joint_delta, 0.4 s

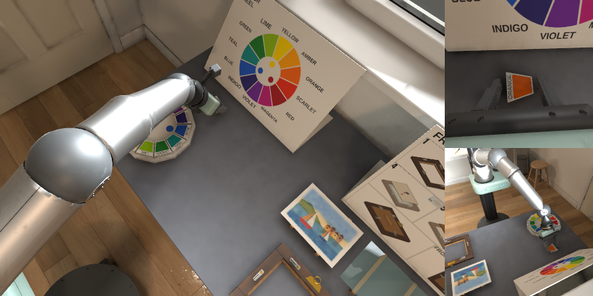R joints -5 67 23 68 112 -24 62, 785 198 26, 56 4 -83, 7 -100 0, 58. Torso joints 462. Camera 457 -178 771, 29 30 -91, 76 -65 3

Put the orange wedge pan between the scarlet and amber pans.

R500499500500500499500474
